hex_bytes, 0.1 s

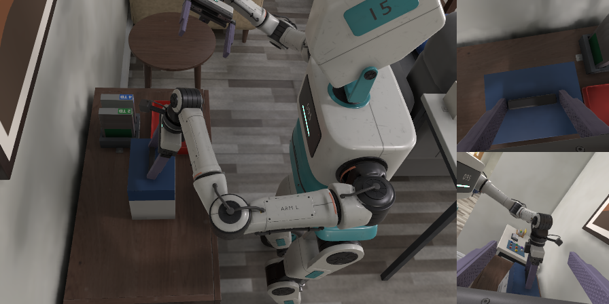R 9 804 969, -9 7 -99, -90 -43 5, 128. L -118 1018 710, -35 94 -3, -7 0 100, 94. Base. Camera 1206, 7 80 59, 100 -9 0

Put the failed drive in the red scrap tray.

8008008008008008000007FD7FA804800800800754800800800
